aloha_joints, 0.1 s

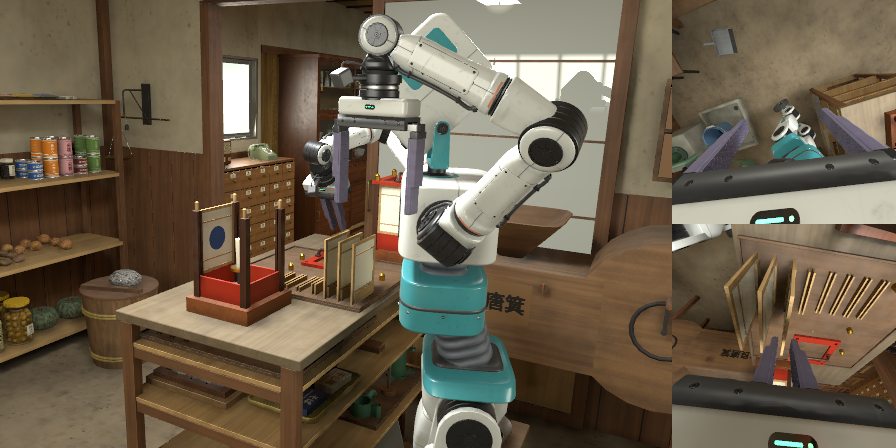R joints 139 45 -128 118 113 -106 -12, 338 -334 218, -18 -47 -87, 94 -35 0, 21. L joints 37 143 -1 104 -33 115 -112, 179 400 431, 0 0 -100, 87 -50 0, 128. Torso joints 395. Base. Camera 111 1350 604, 13 -97 -22, -99 -14 3
[0.653, 2.495, -0.022, 1.820, -0.569, 2.005, -1.949, 1.00, 2.421, 0.791, -2.240, 2.051, 1.970, -1.846, -0.216, 0.16, 0.395, 0.000, 0.000, 0.000]

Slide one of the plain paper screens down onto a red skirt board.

[0.653, 2.495, -0.023, 1.821, -0.569, 2.005, -1.948, 1.00, 2.396, 0.789, -2.261, 2.069, 1.945, -1.809, -0.198, 0.16, 0.395, 0.000, 0.000, 0.000]
